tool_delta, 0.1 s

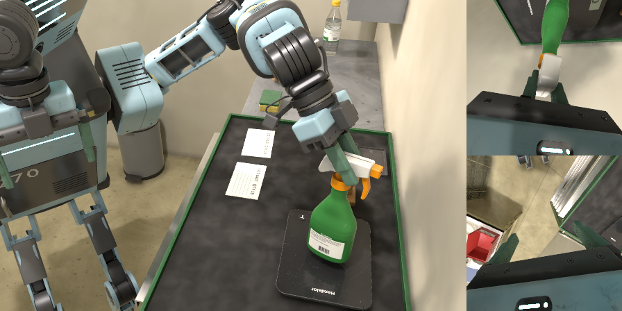R -280 403 513, 0 100 0, 85 0 53, 110. L 192 436 534, 50 79 -36, 57 1 82, 24. Camera 671, 0 60 80, 100 0 0

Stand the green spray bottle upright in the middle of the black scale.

R500500500 L510498509501500501476
